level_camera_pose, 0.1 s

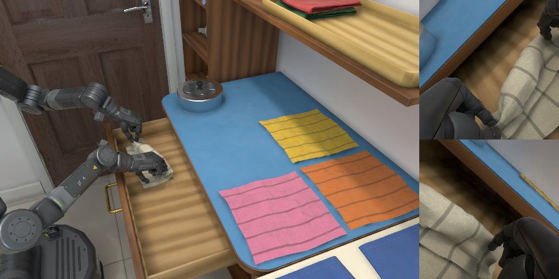R -212 795 843, 26 95 15, 83 -30 47, 40, tips 15 9 124, 15 84 125, 6 44 74, -10 40 67, -21 39 60. L -309 758 1001, 0 100 0, -99 0 -17, 0, tips 15 -39 125, 16 -53 126, 6 -45 63, -10 -43 56, -22 -42 51. Base. Camera 1470, -2 61 79, 100 3 0
R447699461526595515583470547040t500500500i500500500m500500500r500500500l500500500 L423689500500600500401500483000t500500500i500500500m500500500r500500500l500500500 B500500500

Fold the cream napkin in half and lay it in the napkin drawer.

R447698461527595515583469547031t500506501i500493500 Lt501488496i502510496m500501501r499501500
